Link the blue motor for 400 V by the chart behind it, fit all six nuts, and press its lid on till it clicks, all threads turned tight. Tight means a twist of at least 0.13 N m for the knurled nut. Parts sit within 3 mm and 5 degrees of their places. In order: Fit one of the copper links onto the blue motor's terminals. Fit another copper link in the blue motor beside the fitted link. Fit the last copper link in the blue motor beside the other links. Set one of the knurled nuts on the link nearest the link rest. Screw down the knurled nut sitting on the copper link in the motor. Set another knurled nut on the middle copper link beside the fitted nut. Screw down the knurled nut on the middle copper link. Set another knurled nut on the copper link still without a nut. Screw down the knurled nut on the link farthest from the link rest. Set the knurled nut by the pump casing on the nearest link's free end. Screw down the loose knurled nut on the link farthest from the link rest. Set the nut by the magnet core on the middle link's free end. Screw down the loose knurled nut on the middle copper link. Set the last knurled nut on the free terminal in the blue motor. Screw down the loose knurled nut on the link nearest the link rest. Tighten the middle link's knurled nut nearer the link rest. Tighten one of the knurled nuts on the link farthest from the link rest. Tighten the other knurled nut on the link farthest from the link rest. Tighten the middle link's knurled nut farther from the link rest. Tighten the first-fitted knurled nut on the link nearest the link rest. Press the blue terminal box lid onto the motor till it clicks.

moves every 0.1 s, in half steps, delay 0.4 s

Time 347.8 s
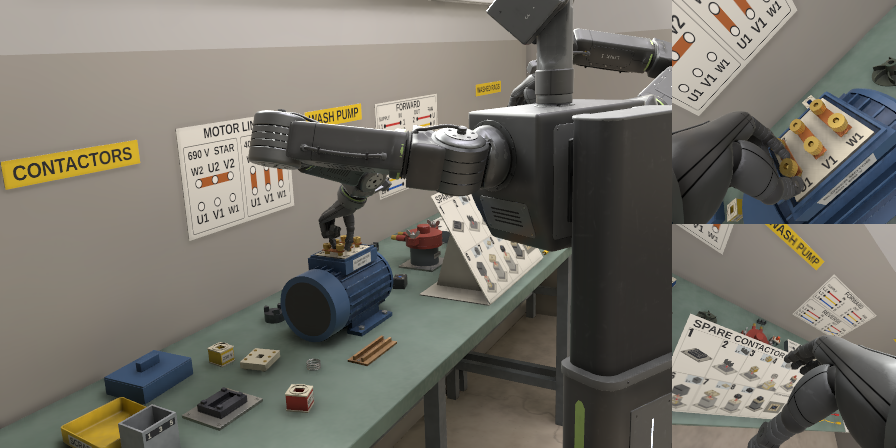C514 R617544653500600500451500587081t513490603i518589604m503590605r489590602l476588586e702519623 L503603615503600500589498454013t513478604i513443606m506463561r492467555l482467549e483525551

hold
hold
hold
Lt500495500i500506500
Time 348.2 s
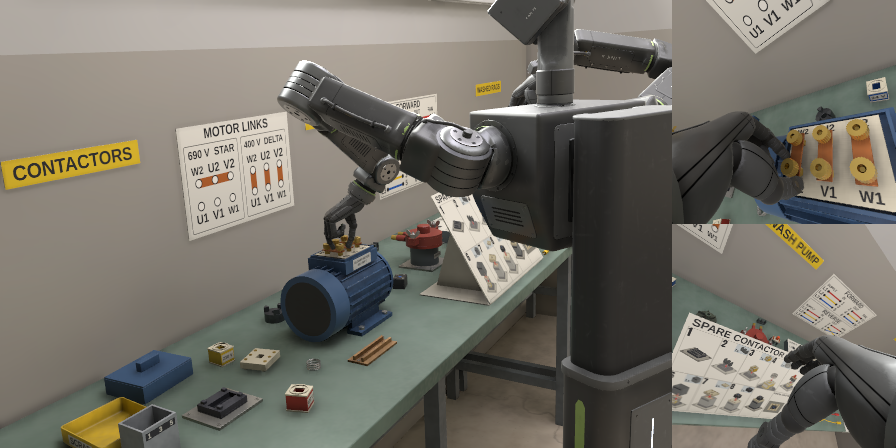C514 R618544654500600500451500587081t513490603i518589604m503590605r489590602l476588586e702520623 L502602615500600501600500508012t513478604i513443606m506463562r492467555l482467550e494514564

Le509490507
Li500506500
L500498498500508500500e513480504
L500500498500548500500t500496499i501506498
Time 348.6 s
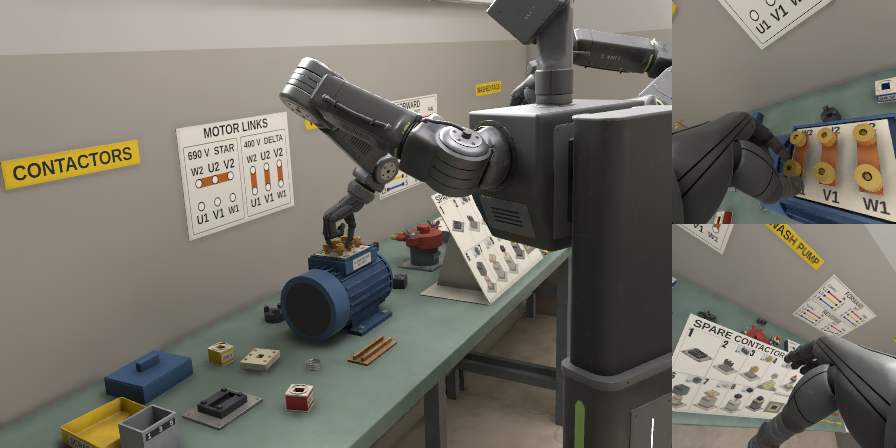C514 R617544653500600500451500587081t513490603i518589604m503590605r489590602l476588586e702520622 L502602615500600500600500509012t513478604i513443606m506463562r492467555l482467550e494514564

L500500498500592500500t501491497i502511496m500500498r500499498l500500498
L501500496500624500500t501487496i502514495m500500497r500500497e439522400
L501498496500640500500i502512496e415564363
L502498498502644500500i502513496m500500497r500500498l501500498e410600342
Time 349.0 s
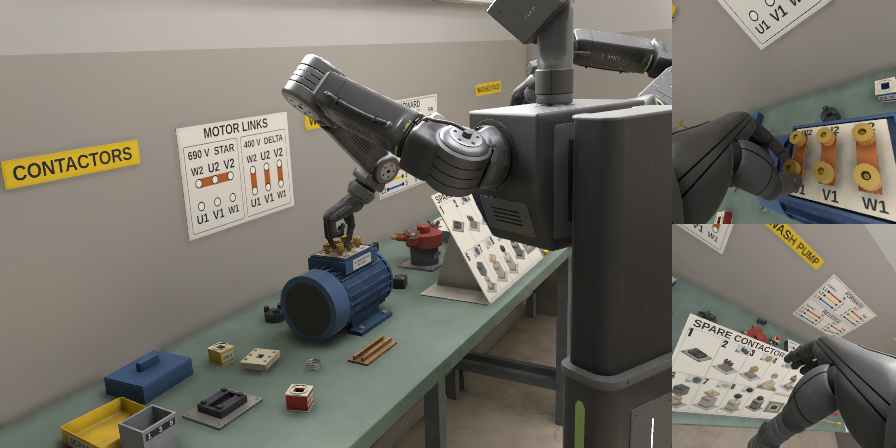C514 R617544653500600500451500587081t513490603i518589604m503590605r489590602l476588586e702519623 L502602615500600500600500506007t513475605i513447606m506463562r492467555l482467550e495511564

L500498498502644500500r500500498e426614341
L499498496502640502500m500500497r500500498l500500498e448608354
L497498496502636502500e471590387
L497498496502630500500m500500497r500500498l500500498
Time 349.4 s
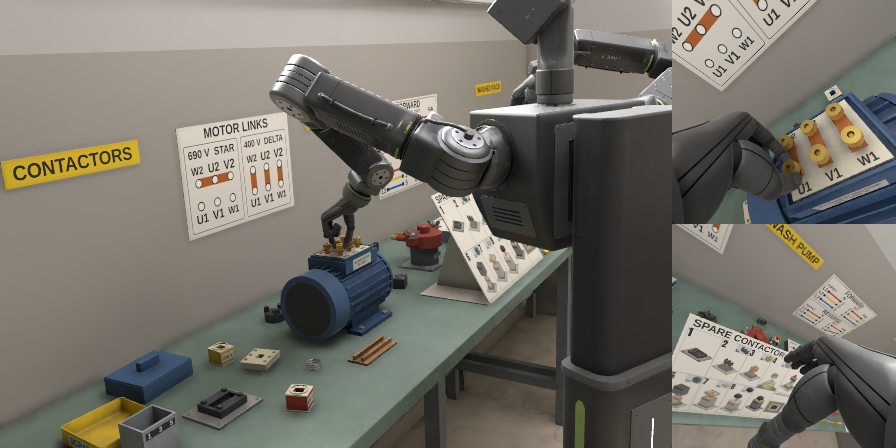C514 R617544653500600500450500587081t513490603i518589604m503590605r489590602l476588586e702520623 L502602615500600499582499442005t513473604i513448605m506463559r492467553l482467548e484518546

L498498498504624499500e495534464
L498498500504620497500
L496498501504620497500t500490497m500499498r500499498l500499499
L498498500503624495500
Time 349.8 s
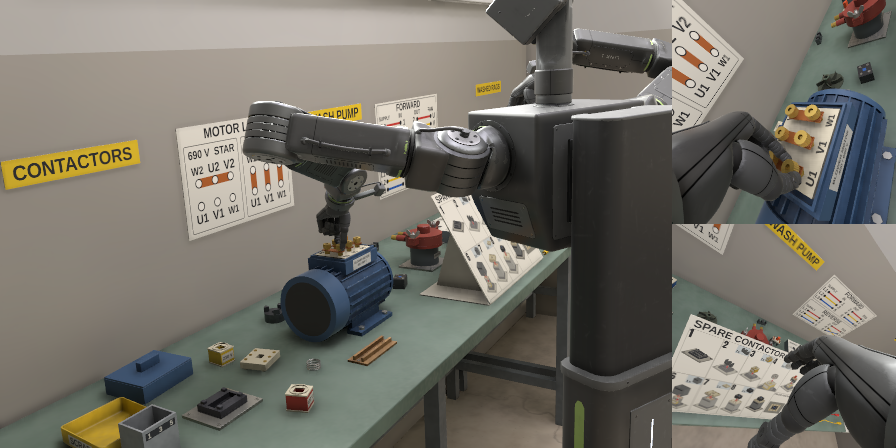C514 R617544653500600500451500587081t513490603i518589604m503590605r489590602l476588586e702520622 L502602615499600498516498401005t513472604i513448606m506463556r492467551l482467546e477533526

L500498500501632496500
L502498500501640496500e505524586
L502498500501644496500
L502496500499640494500t498491497i503515495r499499499l500499499e521506614
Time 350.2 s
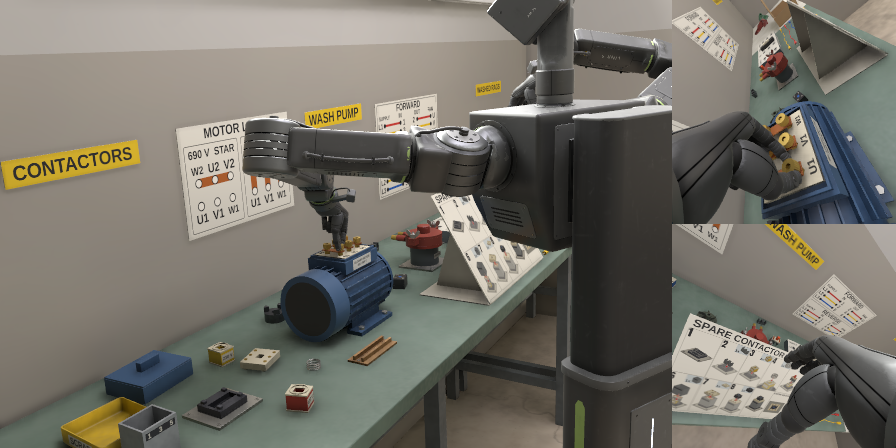C514 R618544653500600500451500587081t513490603i518589604m503590605r489590602l476588586e702520622 L502602615498600498450497413005t514472604i513448606m506463554r492466549l482466544e477537527

L502496500499602496500
hold
hold
hold
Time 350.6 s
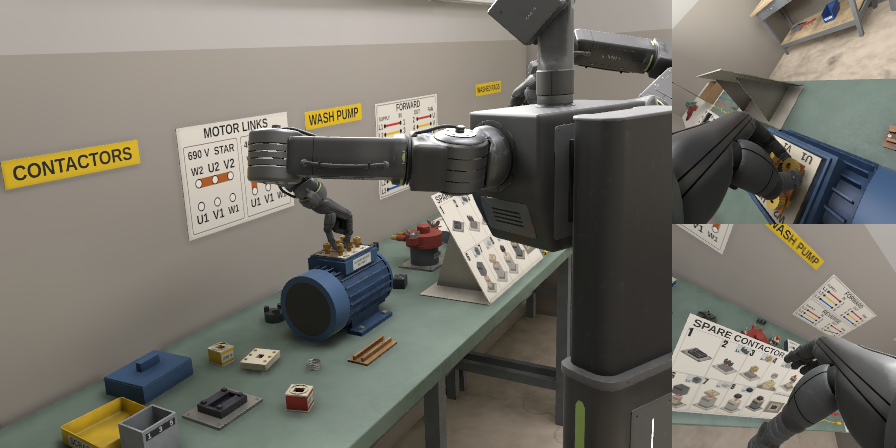C514 R617544653500600500451500587081t513490603i518589604m503590605r489590602l476588586e702520622 L502602615498600501402498483005t515472604i513447606m506462553r492466548l482466543e478541542

hold
hold
Lt499495499i500508498r500499500
L502498498500494500500t501500500i499500500r500500499
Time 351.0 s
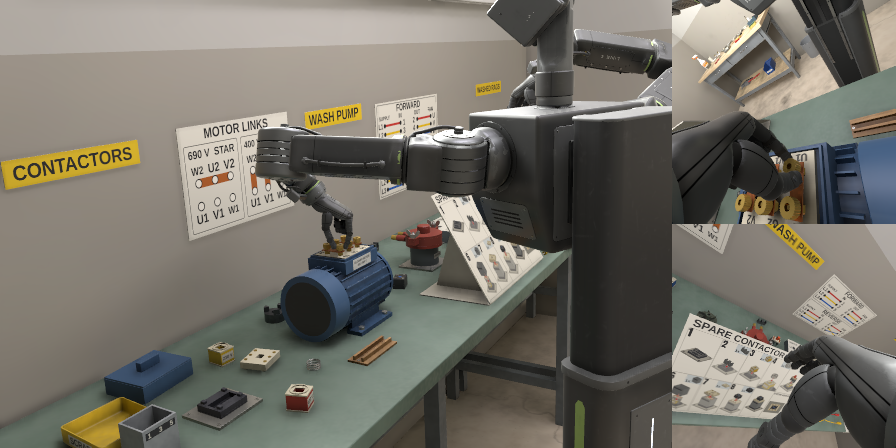C514 R617544653500600500450500587081t513490603i518589604m503590605r489590602l476588586e702520622 L502602615499600501400499507005t514473604i514448606m506462553r491465547l482465543e479541548

L500500498500456500500t500501500i500499500r500501500
L500500498500410500500t500501500i501498500r500501500e484494432
L500500498500374500500t500502500i501498500
L499498496502360498500t500503500i500498500r500499500e489476397
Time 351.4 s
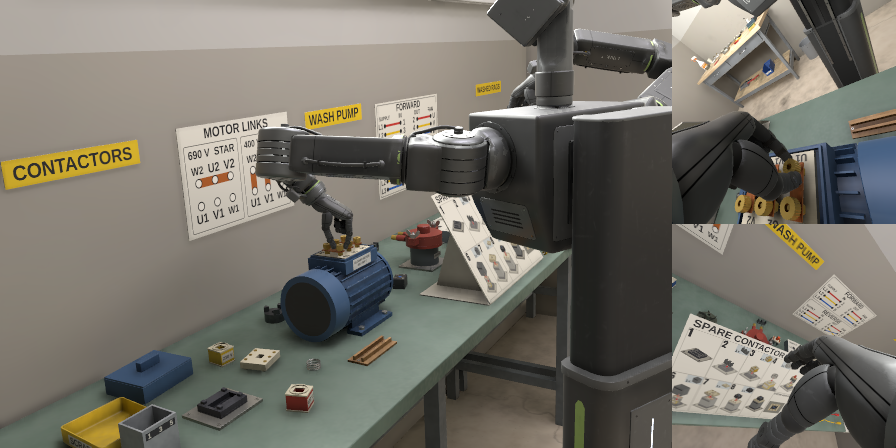C514 R617544653500600500451500587081t513490603i518589604m503590605r489590602l476588586e702520622 L502602615500600501400499505007t514474605i513447606m506462553r491465547l482465543e479541548

L501498496502360498500i500497500
L501496496504364497500e499482425
L506496497504372497500e499494441
L508496499504378497500m500501502r500500501l500500501e498516462
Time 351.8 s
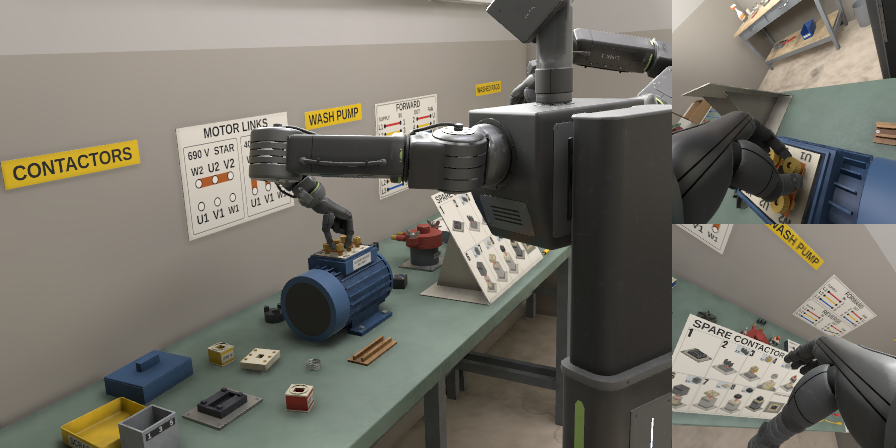C514 R617544653500600500451500587081t513490603i518589604m503590605r489590602l476588586e702519623 L501603615498600499418498442011t514476604i514444606m506462553r491465547l482465543e477539535

L506496499504378497500t499501500i499500499m500501506r500502503l501502502e497532478
L502496500504370499500m500502506r500501505l500502504
L498496502506360501500i499501499m499501506l500501503
L499494504507354503500m499500504r500500502l500500502e502496581
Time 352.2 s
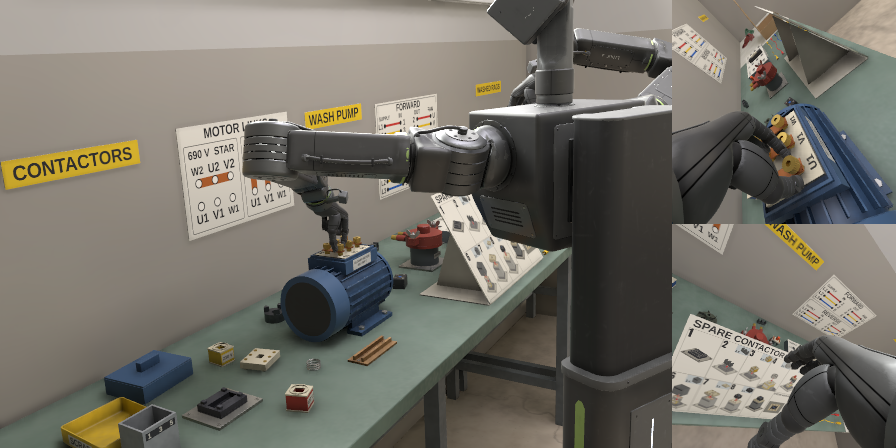C514 R617544653500600500451500587081t513490603i518589604m503590605r489590602l476588586e702519623 L502603614499600498477498403012t514477604i514442606m506463554r492465548l482465543e477537525

L501494504507352503500m500500502r500500502l500500501e511466616
L503496504502352502500m500499501l500500501e537410654
L502498500500352502500m500499501r500500502l500500501e570360674
L496496499499350504500r500500502l501500501e601346673
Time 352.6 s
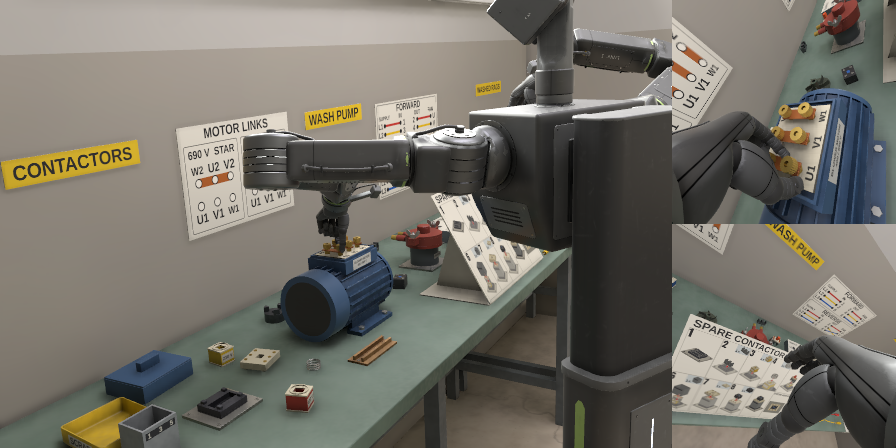C514 R617544653500600500451500587081t513490603i518589604m503590605r489590602l476588586e702519623 L502603614501600498542498409012t513478604i513443605m505464561r492466552l482467547e476541529

L491492495497362507500l501500501e606374644
L491492493499402506500l500500501e581424595
Lr500500501l500500501
Ll500500501
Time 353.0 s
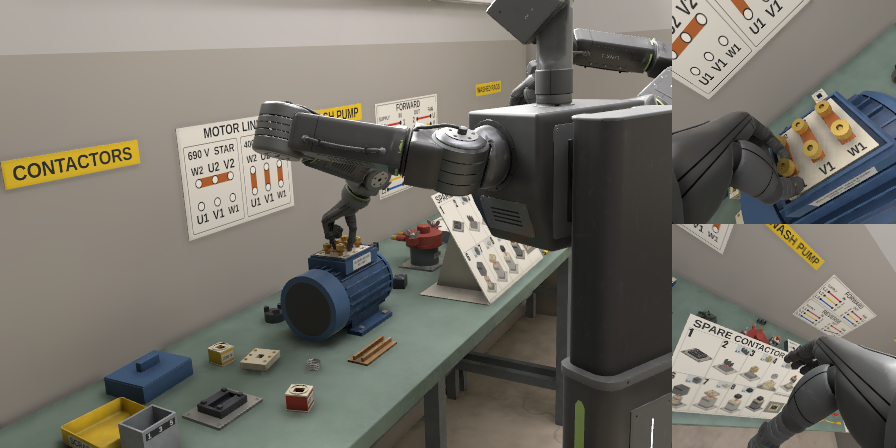C514 R617544654500600500451500587081t513490603i518589604m503590605r489590602l476588586e702519623 L503603615503600500598498479013t513478604i513443605m505463562r492466554l482467548e484524553

hold
hold
Lt500499500
Lt500495500i500504500l500500501e509492507
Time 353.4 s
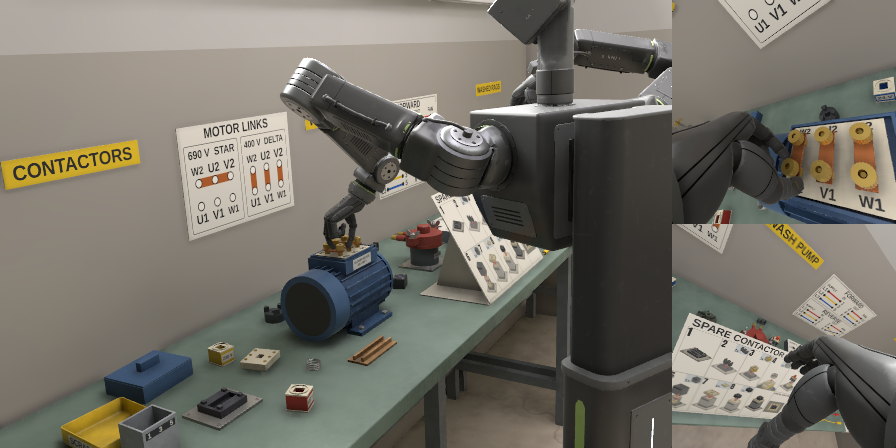C514 R618544654500600500451500587081t513490603i518589604m503590605r489590602l476588586e702519623 L502602615500600501599500511013t513478604i513443605m505463562r492466555l482467549e494514565

hold
L500498498500510500500t500496500i500504500e515482504
L500498498500548500500t499500500i500504500e497484478
L498498498500592500500t500501500i500504500
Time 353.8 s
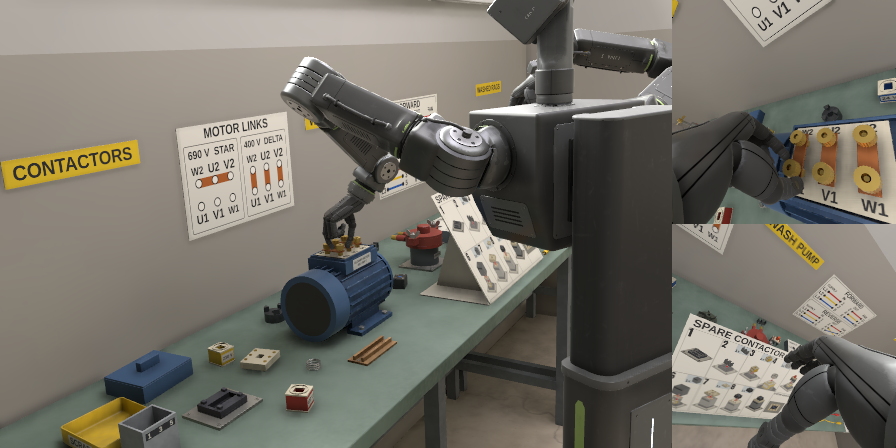C514 R617544653500600500451500587081t513490603i518589604m503590605r489590602l476588586e702519622 L502602615500600501599500511011t513477604i513443605m505463562r492466555l482467550e495513565

L499498496500626500500t500495499i500503499e439520402
L501500496500642500500t501490497i501507497m500500498r500500498l501500498e413562365
L501500496500646500500t501486496i502511496m500500497e408598344
L499498496502646502500t500488496r500500497e424614340
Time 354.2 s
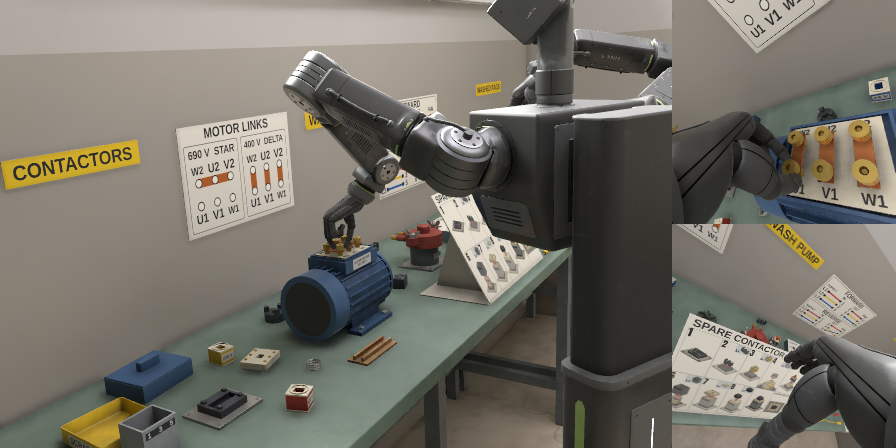C514 R618544654500600500450500587081t513490603i518589604m503590605r489590602l476588586e702520622 L502602615500600500599500490008t513475605i513447606m505463562r492466556l482467550e495511562

L497498496502644502500m500500497l501500498e446612352
L495498497504640501500t499490497i502512496r500500498e468594381
L495498497504630499500m500500497r500500498l500500498
L494498499504622499500r500500498l500500498e494534462
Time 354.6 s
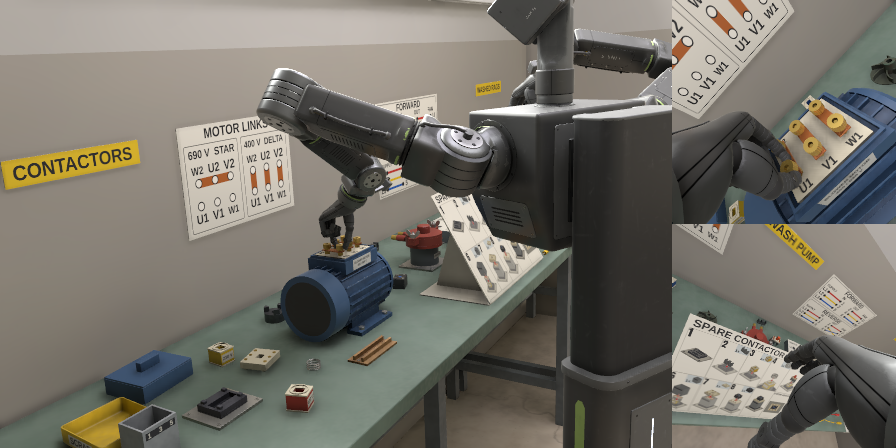C514 R617544653500600500450500587081t513490603i518589604m503590605r489590602l476588586e702520622 L502602615501600498562498421004t514472604i513448605m505463560r492466554l482467548e481522540

L494498501504618499500
L494498501504618497500i502511497m500500498r500500498l500500498
L496496501504624497500
L498496502503632495500
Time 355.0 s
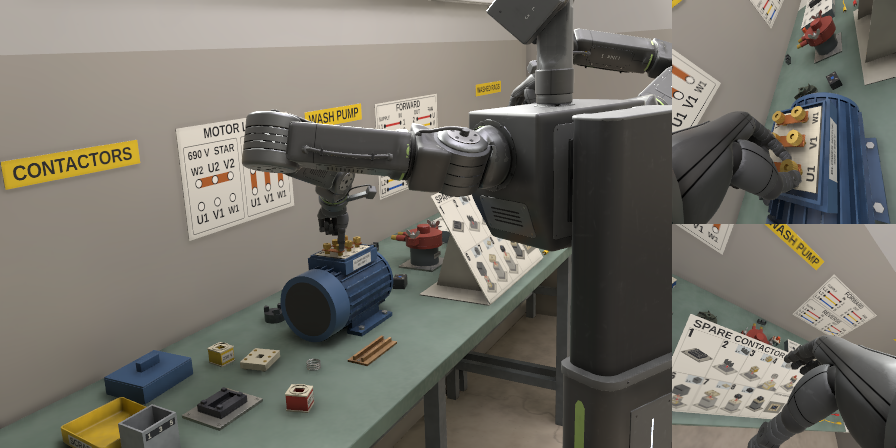C514 R617544653500600500451500587081t513490603i518589604m503590605r489590602l476588586e702519622 L502603615499600497490497401004t514472604i513447605m505463556r492467551l482467546e477533525

L500496502503640495500t498491497i501513496m500500498r500499498l500499499e505524586
L500498502501646496500
L502498502501644496500e520510618
L502496502499608496500
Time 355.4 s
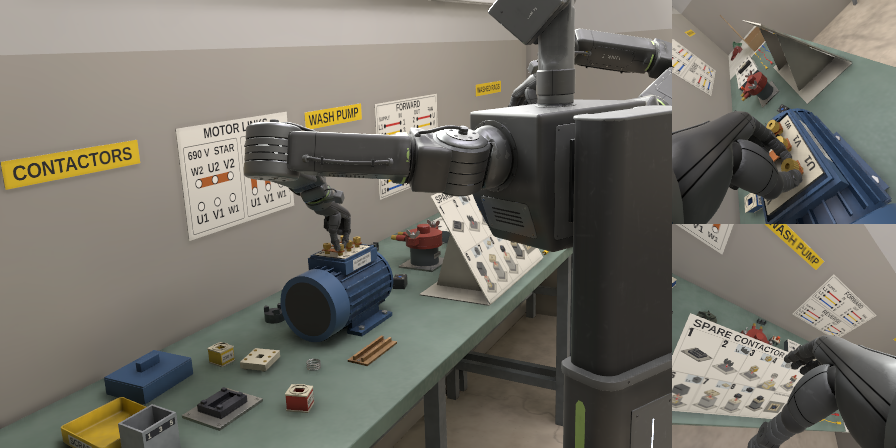C514 R618544653500600500451500587081t513490603i518589604m503590605r489590602l476588586e702519623 L502602615498600499423497436004t515471604i514447605m505463555r492467549l482467544e476538530

hold
hold
Lt496490497m500499500r500499499l500499499
hold
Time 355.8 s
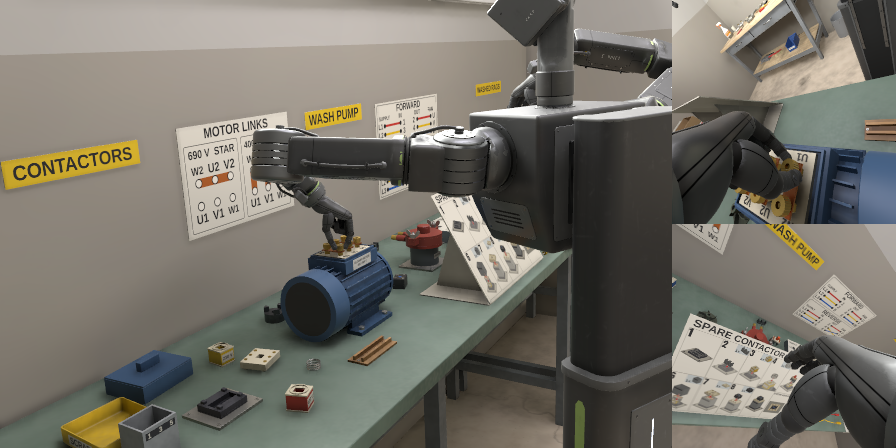C514 R617544653500600500450500587081t513490603i518589604m503590605r489590602l476588586e702519623 L502602615499600501400499503004t515472604i514447605m505463553r492466548l482466544e479541546

hold
L502500500
hold
hold
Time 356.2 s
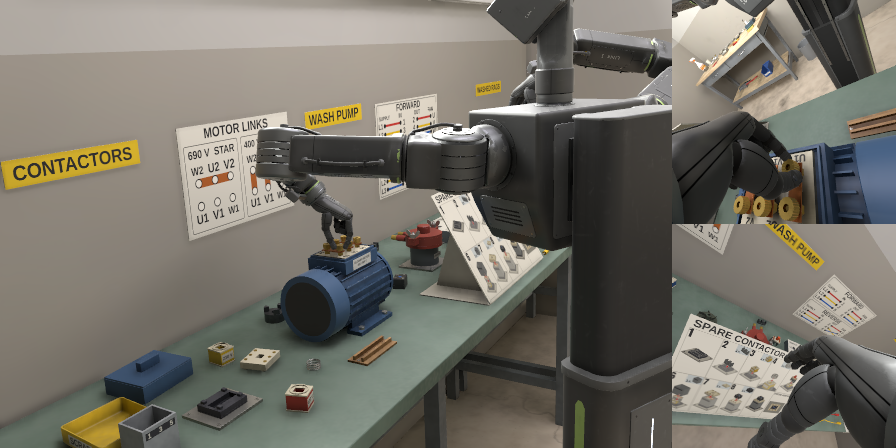C514 R617544653500600500450500587081t513490603i518589604m503590605r489590602l476588586e702519623 L502602615500600501400499509005t514472604i514447605m505462553r492465547l482465543e479541548

hold
L502498502t499493498i501508498r500499500
L502498502500494500500t500498500i500502500r500499500
L502498502500456500500t500501500i500499500r500501500
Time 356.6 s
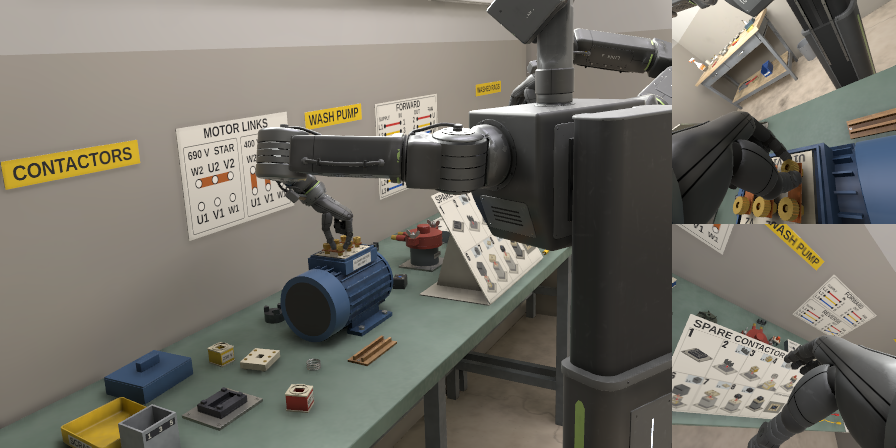C514 R617544653500600500451500587081t513490603i518589604m503590605r489590602l476588586e702519623 L502602615499600500400499509005t513472604i514448605m505462553r492465547l482465543e479541548

L500498502500410500500t500501500i500499500r500501500e486492431
L500498500500374498500t499502500i500498500
L500498498502360498500t499502500i500498500
L501496496502360498500t499503500i500497500e492476408
L501496496504366497500
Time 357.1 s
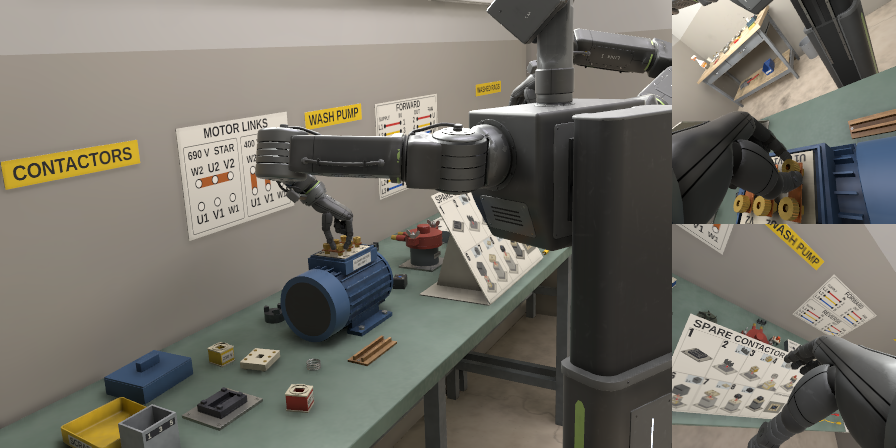C514 R617544654500600500451500587081t513490603i518589604m503590605r489590602l476588586e702519623 L502603615498600500401499489008t514474605i514446606m505462553r492465547l482465543e478541544

L504496497504372497500t500502500i500499500m500501502r500500501l500500501e503470449
L508498499504378497500m500501505r500499504l500501503e501500464
L508496499504380497500t499501500i499501500r500500504l501503504e499524480
L504496499504370499500m500500505l500501503
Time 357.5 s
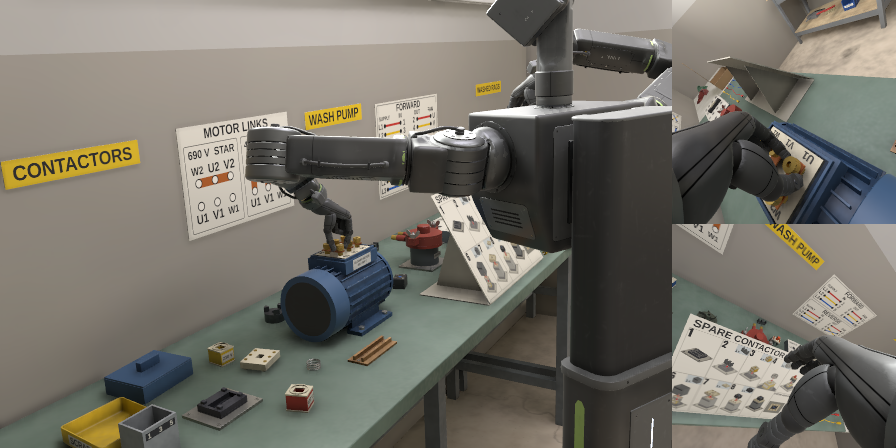C514 R617544653500600500451500587081t513490603i518589604m503590605r489590602l476588586e702519623 L501603615498600498437497422012t513477605i513443606m505462553r492465547l482465543e477537529

L498494502506360501500i499500500m500500502r500502503
L497494505507354503500m500500502r500502503l500500501e501500577
L499494504507352503500m500500502r499501504l501501503e510474610
L503496504504352501500e532428645
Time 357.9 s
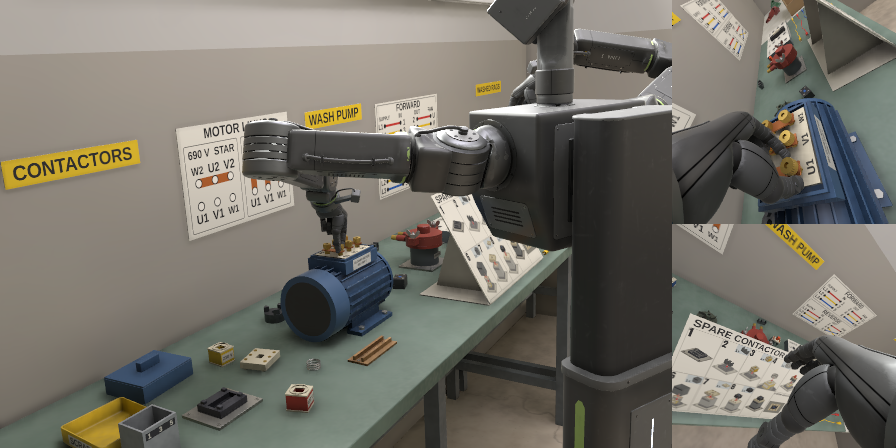C514 R617544653500600500451500587081t513490603i518589604m503590605r489590602l476588586e702519623 L502603614500600497501497400012t513478605i513443606m505463558r492465551l482467546e476538524

L502498502500352502500m500500502e566378670
L498496498499350504500l500500501e597356674
L493494495497364507500e605376648
L493494493499404506500m500500501
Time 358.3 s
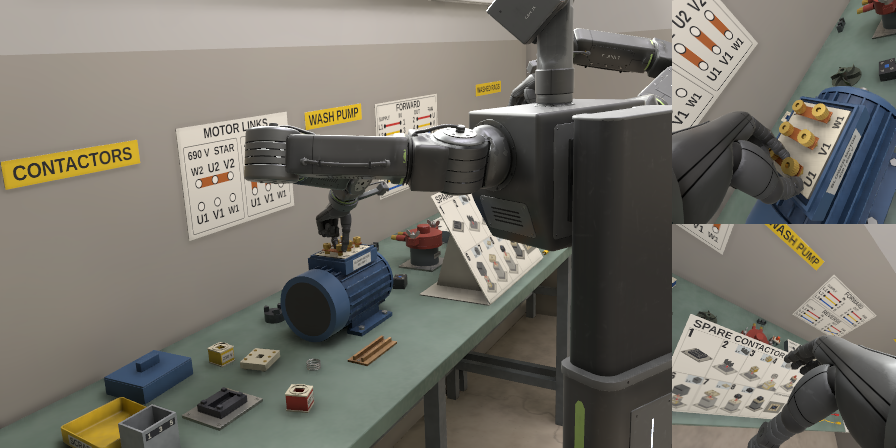C514 R617544653500600500451500587081t513490603i518589604m503590605r489590602l476588586e702519623 L502603615502600499566499425013t512478605i512442606m505463560r492467554l482467548e478535539

hold
hold
hold
hold
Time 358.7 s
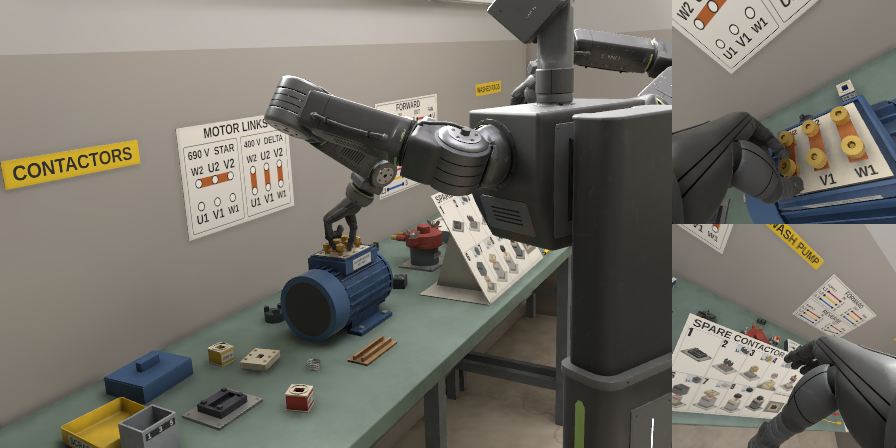C514 R618544654500600500451500587081t513490603i518589604m503590605r489590602l476588586e702519623 L502603615501600501600499500013t512478605i513443606m506463562r491467556l482467550e492516562

Lt500498500i500503500e511490508
Lt500494500i500506500
L500498500i500507500e518482510
L500498498500508500500t500495500i501507500e513482504
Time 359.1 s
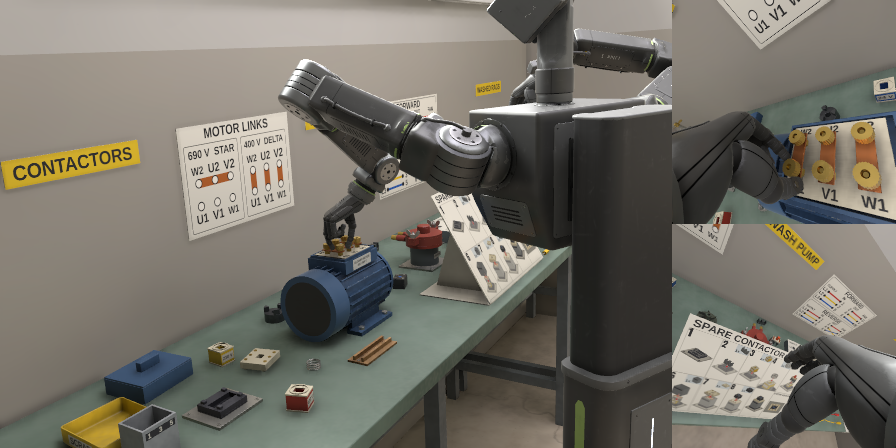C514 R617544653500600500450500587081t513490603i518589604m503590605r489590602l476588586e702519623 L502602615500600501600500508013t512478605i512443606m506464562r491467556l482467550e493515564

L498498498500546500500t500498499i501504499
L499500496500592500500t501493498i502508497m500500499r500499499e467498440
L499500496500626500500t501488496i502513495m500500497r500500498l500500498e432534395
L501500496500640500500t501485495i502513495r500500497l501500498e410574360
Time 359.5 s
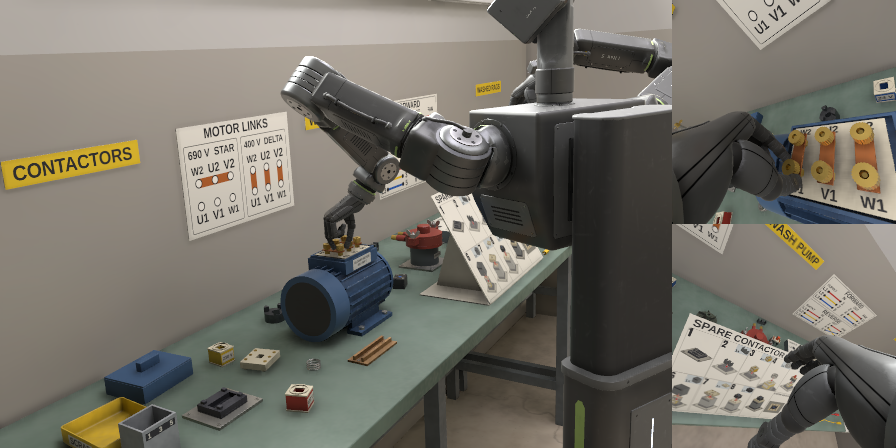C514 R617544654500600500451500587081t513490603i518589604m503590605r489590602l476588586e702519622 L502602615500600500600500508007t512474605i513447606m506463562r491467556l482467550e495512565

L501498496500644500500m500500497e409604340
L499498496502646502500t500487496m500500497r500500498l501499498e428616339
L497498494502646502500t500488496r500500498e452608353
L495498495504644501500m500500497r500500498l500500498e475580388
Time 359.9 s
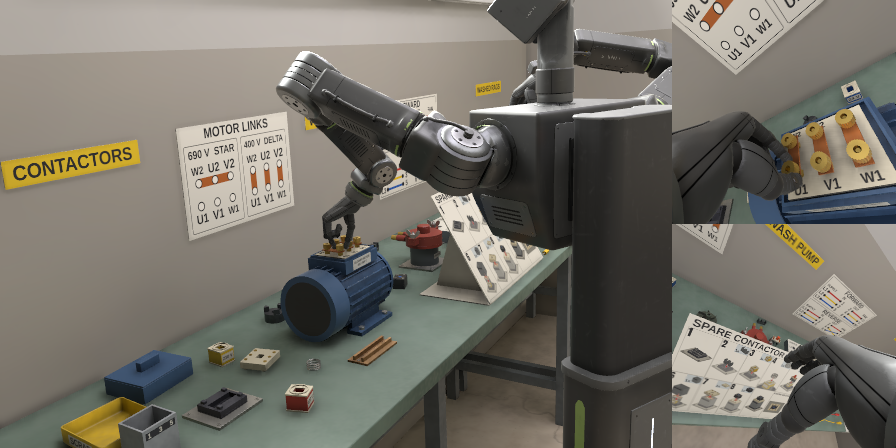C514 R618544654500600500450500587081t513490603i518589604m503590605r489590602l476588586e702520623 L502602615501600499587499451005t514473604i513449605m506463560r491467554l482467548e487515552

L495498497504636499500
L494498499504628499500i502514495m500500497r500500498l500500498e495528468
L494496501506622499500
L494496501504622497500
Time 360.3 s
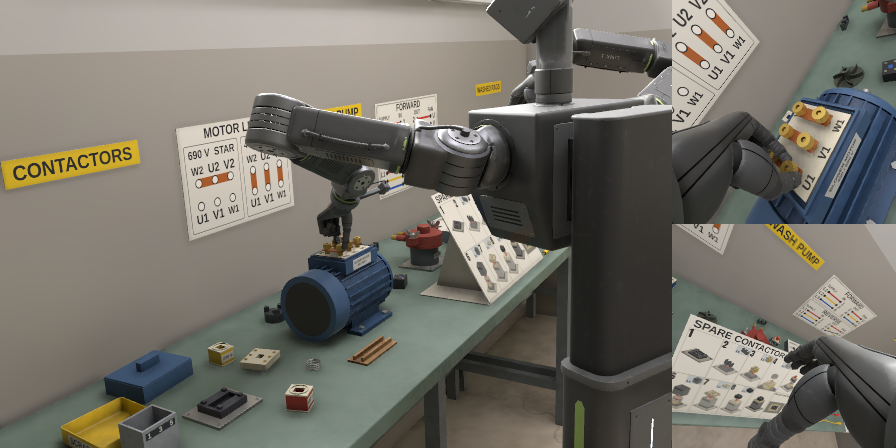C514 R617544653500600500450500587081t513490603i518589604m503590605r489590602l476588586e702519623 L502603615500600498533498406004t513472604i513448605m506463557r491466552l482466546e477532529

L496496503504626497500m500499498r500499498l500499499
L498498502503634495500
L500496502503642495500t497489496l500499499e506526594
L502496500501646496500
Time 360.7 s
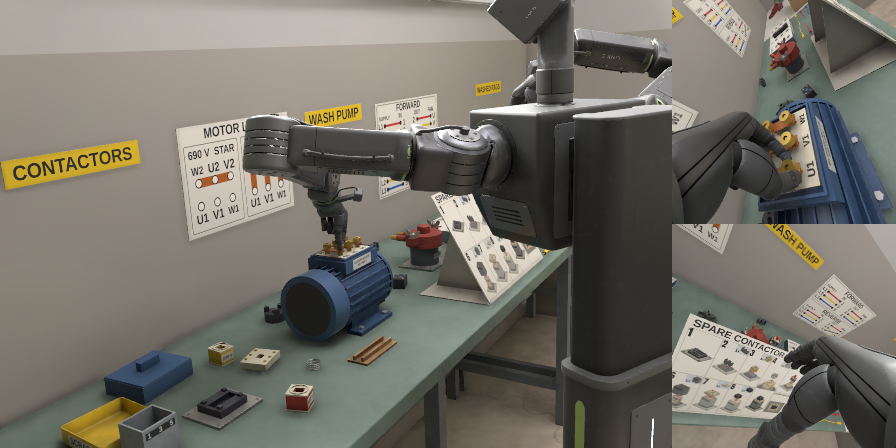C514 R618544653500600500451500587081t513490603i518589604m503590605r489590602l476588586e702519623 L502603615498600498454497411004t515472604i513447605m506463554r492467550l482467544e477536526

L502496500501634496500e520506610
L502496500499592496500
L502496500r500499499
hold
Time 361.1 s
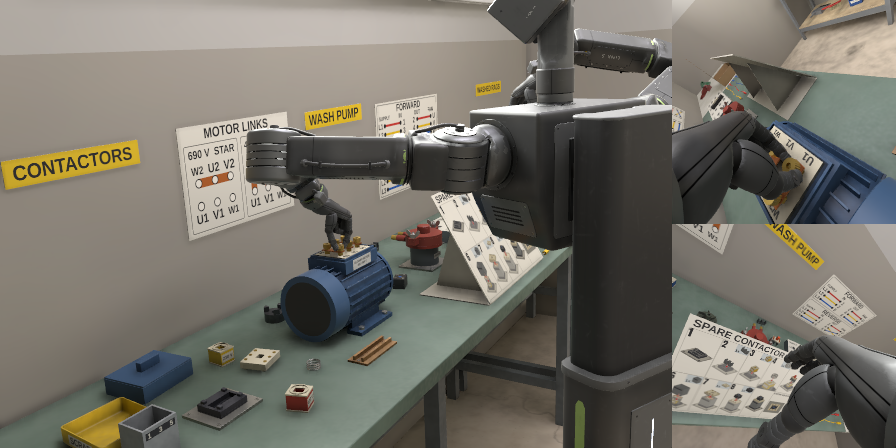C514 R617544653500600500451500587081t513490603i518589604m503590605r489590602l476588586e702519623 L502602615498600500405498468005t515472604i513447605m506462553r492466548l482465543e477541539

hold
L502496500500502500500
hold
Lt498490497i502514496r500499500
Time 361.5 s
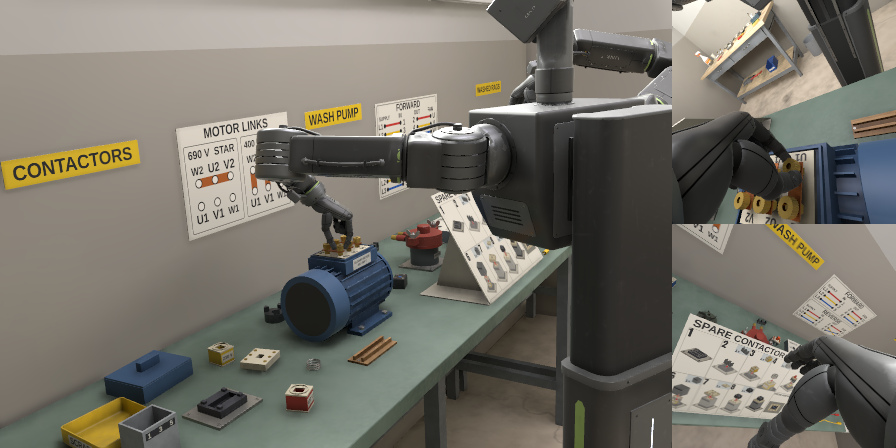C514 R617544653500600500450500587081t513490603i518589604m503590605r489590602l476588586e702519623 L502602615500600501400500507005t514472604i513447605m506462552r492465548l482465543e479541548

L502498500t499495499i501506499
Lt500501500i500499500r500501500
L500498500500468500500r500501500
L500500498500424500500t500501500i500498500e487488439
L500500498500386500500t500502500i500498500
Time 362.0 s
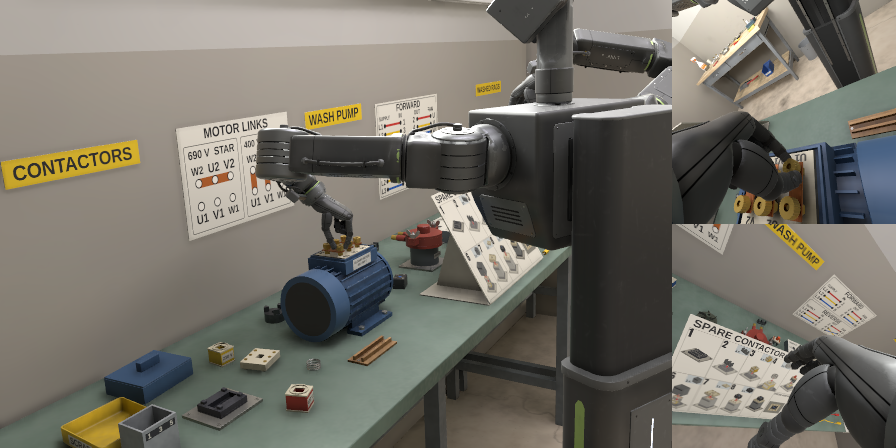C514 R617544653500600500451500587081t513490603i518589604m503590605r489590602l476588586e702519623 L502602615500600500400500508006t514473604i513448606m506462552r492464547l482465543e479541548

L501498494502366500500t500503500i500497500
L501496494502362498500e492476404
L501496496504364497500m500501503r500500502l500500501
L504498497504370497500t499501500m500501505r500501503e501470441
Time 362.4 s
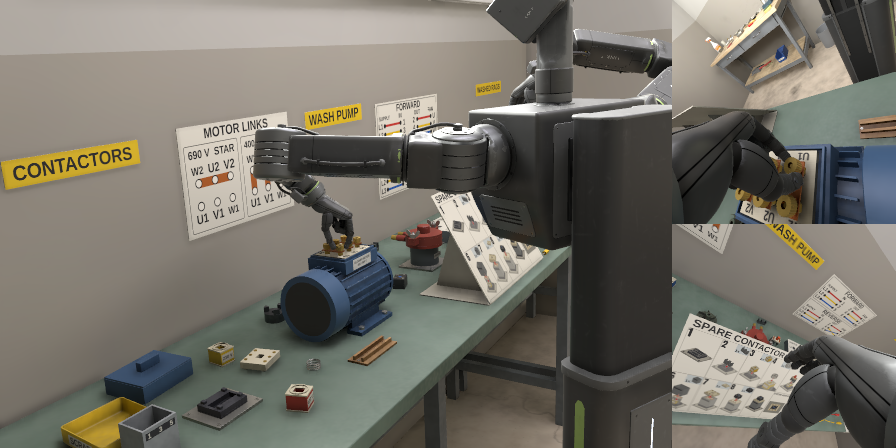C514 R617544654500600500451500587081t513490603i518589604m503590605r489590602l476588586e702519623 L501603616498600500406498467009t514475604i513445606m506462552r492465547l482465543e478540541

L506498499504378497500t499501500l501502504e499494456
L508496499504382497500m500500505r500501505l500501503e498518472
L504496499504376497500t499501500m500500502e497526494
L500494502504366501500m500500502l500500501
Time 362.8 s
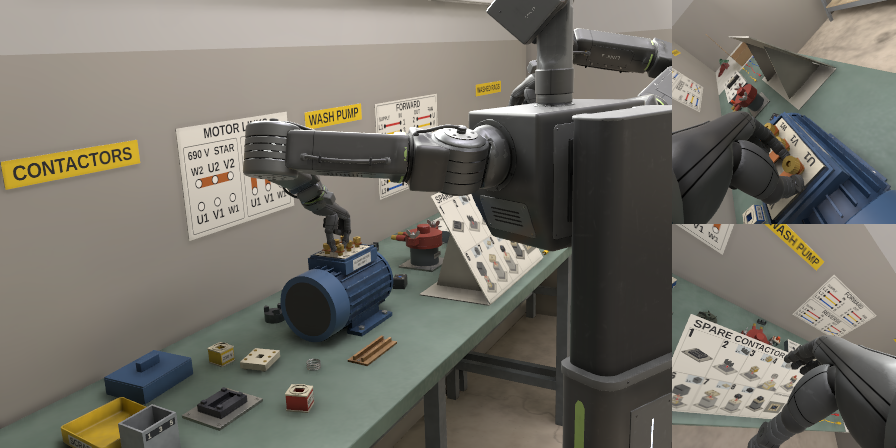C514 R617544653500600500451500587081t513490603i518589604m503590605r489590602l476588586e702519623 L501603615498600499447498415012t514477604i513443606m506463555r492466549l481465544e477535527

L499494504506358501500m499500502r500500502l501501503
L499494504507354503500e506488596
L501496504504354501500m500500502e521456628
L500496502503362504500m500500502e542410647
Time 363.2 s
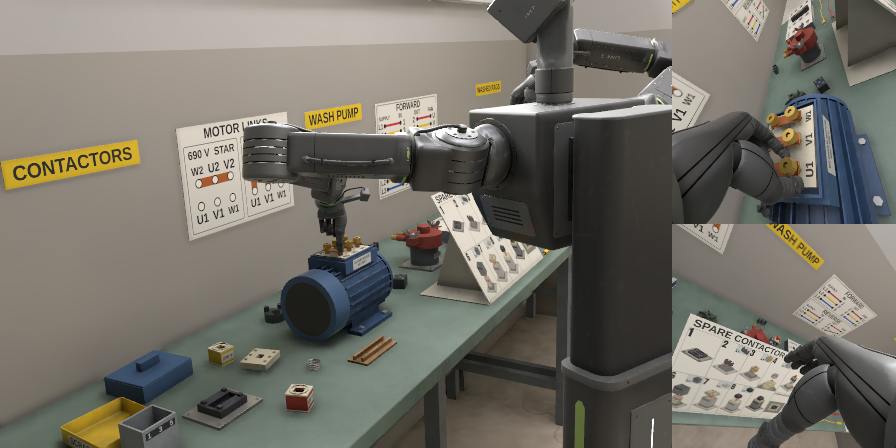C514 R617544653500600500451500587081t513490603i518589604m503590605r489590602l476588586e702519623 L502603614500600497523497403013t513478604i513442606m506463559r492467554l482467547e476538525

L498496500501400504500e544414617
L495494497501442506500
hold
hold
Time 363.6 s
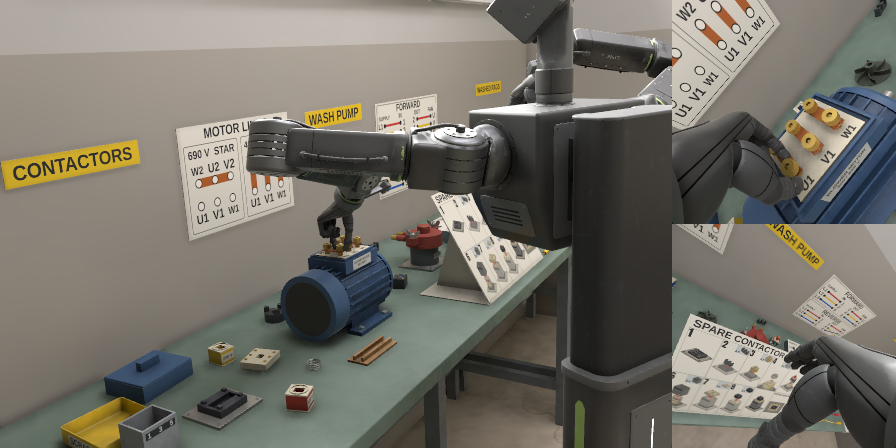C514 R617544653500600500451500587081t513490603i518589604m503590605r489590602l476588586e702519623 L503603615502600500585498447013t513478604i513443606m505464562r492467555l482468550e479533542

hold
hold
Lt500496500i500506500e505492505
hold
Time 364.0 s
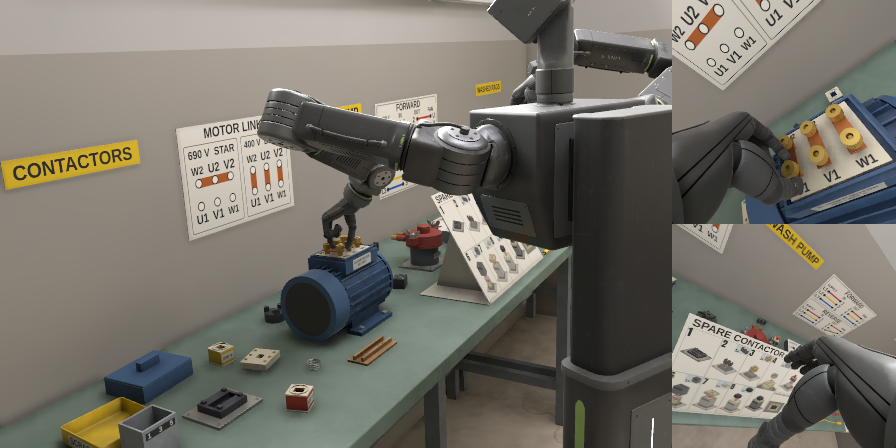C514 R617544653500600500450500587081t513490603i518589604m503590605r489590602l476588586e702519623 L502602615500600501593501462013t513478604i513442606m505464562r492467555l482468550e483526551

L500500498500502500500t500496500i500507499e507482505
L499500496500510500500t500496500i501507500e506482499
L499500496498546500500t500497499i501505498e491492465
L502500498498590500500t500492498i501509497m500500498r500499499l500499499e472522419
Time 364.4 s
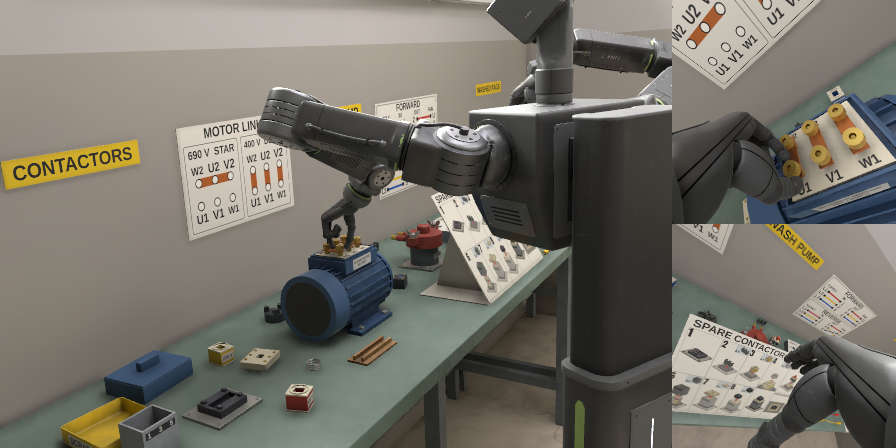C514 R617544654500600500451500587081t513490603i518589604m503590605r489590602l476588586e702519623 L502602615500600501593501462008t513476604i513447606m505464562r492467555l482468550e483525551

L502500498500622500500t501488496i502514495m500500497r500500497l500500498e457562377
L499500496500638500500e459586361
L497498494502642500500t501489496m500500497r500500498l501500498e473582373
L497498494502642500500t501489497r500500498l501499498
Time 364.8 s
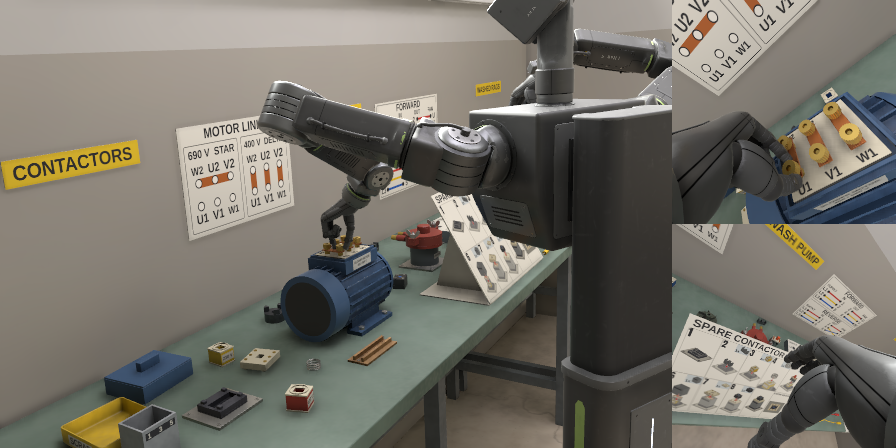C514 R618544654500600500450500587081t513490603i518589604m503590605r489590602l476588586e702519623 L502603615500600499578500437006t513474604i513449605m505463561r492466554l482467549e482524547

L497498496504636499500t500490497m500500497r500500498
L498498500504628499500t499491498i503515495r500500498l500500498
L496498501506624499500
L496498501504626497500t499491497m500500498r500500498l500500498
